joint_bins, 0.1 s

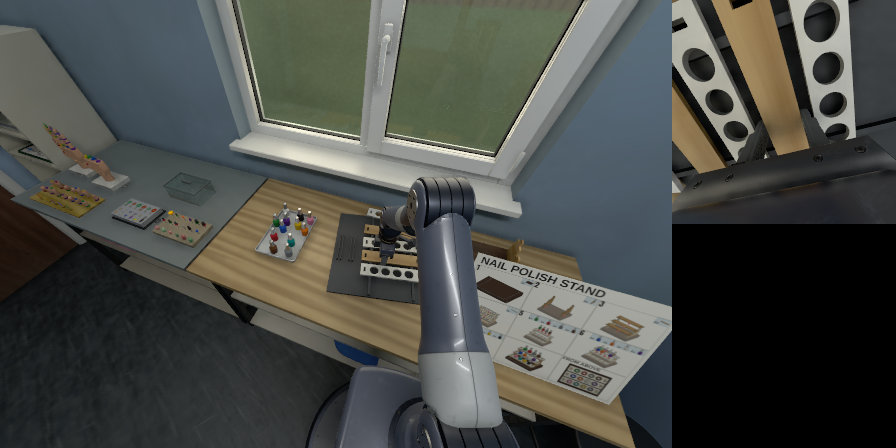R joints -19 67 68 0 45 99, 570 177 24, 0 -1 -100, -98 -18 0, 47. Torso joints 547. Base. Camera 16 180 810, 63 21 -75, 32 -95 0

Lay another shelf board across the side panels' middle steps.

128 126 129 128 129 128 98 128 128 128 128
